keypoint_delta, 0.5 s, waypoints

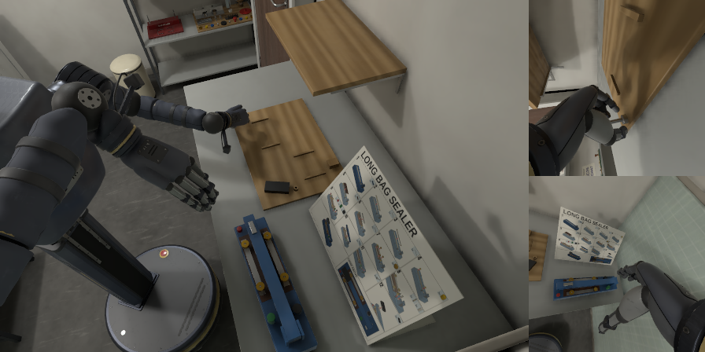R -192 493 348, 0 100 0, 95 0 -30, 96, tips 15 -12 123, 21 106 124, 4 106 125, -13 107 122, -28 104 102. L -181 901 950, -24 70 67, -94 0 -34, 19, tips 15 -23 124, 15 -70 125, 6 -44 75, -10 -41 66, -21 -39 59. Camera 931, -6 80 60, 100 8 0

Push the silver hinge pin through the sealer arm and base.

R500500500500500500500500500 L498509506497501498505501501t500500500i500501499m500500500l500499499
